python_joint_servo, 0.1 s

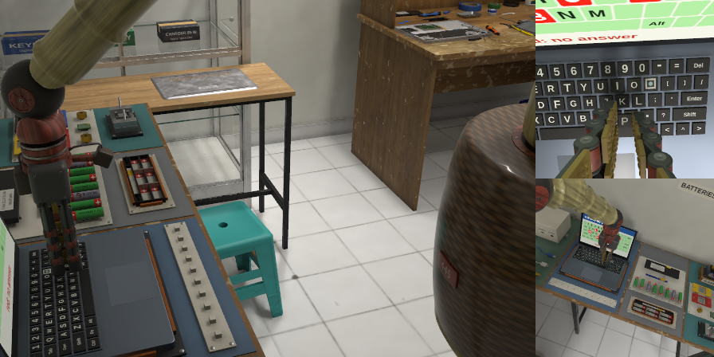R joints 13 59 19 56 0 47 -22, 763 -172 56, -1 1 -100, 15 -99 -1, 15. Torso joints 380. Base. Camera 598 672 628, -16 -87 -47, -98 18 1
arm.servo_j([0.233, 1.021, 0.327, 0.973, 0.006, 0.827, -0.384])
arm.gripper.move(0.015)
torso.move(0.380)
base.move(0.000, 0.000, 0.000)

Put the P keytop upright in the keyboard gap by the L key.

arm.servo_j([0.251, 1.137, 0.260, 0.841, 0.001, 0.895, -0.397])
arm.gripper.move(0.008)
